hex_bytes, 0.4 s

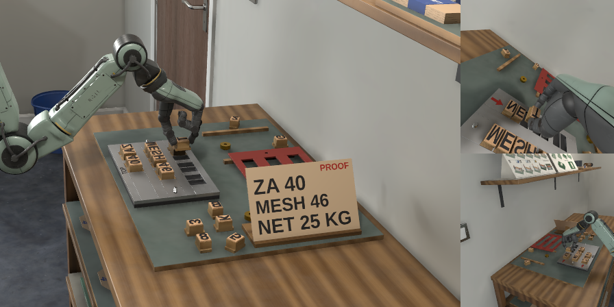R -80 734 1716, 3 100 1, 96 -3 29, 13, tips 20 34 148, 20 78 150, 8 54 76, -14 52 68. Base. Camera 819, 2 41 91, 100 -5 0

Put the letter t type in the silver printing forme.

7F97F28F68007FF81BFFF800800800800800800800800800800800800800800800
